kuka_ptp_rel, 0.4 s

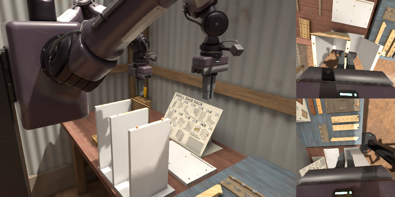R joints 150 46 -137 110 -79 35 -131, 449 -274 511, 1 0 -100, -100 -3 -1, 7. L joints 128 25 -117 113 -68 27 -1, 428 85 434, 0 0 -100, 9 -100 0, 6. Torso joints 872. Base. Camera -73 -705 711, 54 78 -31, 82 -57 1

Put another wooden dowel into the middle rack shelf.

R: GRIP(8.7)
L: PTP_REL {A1 -2.49, A2 -1.53, A3 -0.45, A4 0.00, A5 1.83, A6 -2.96, A7 -0.78}
L: GRIP(0.0)
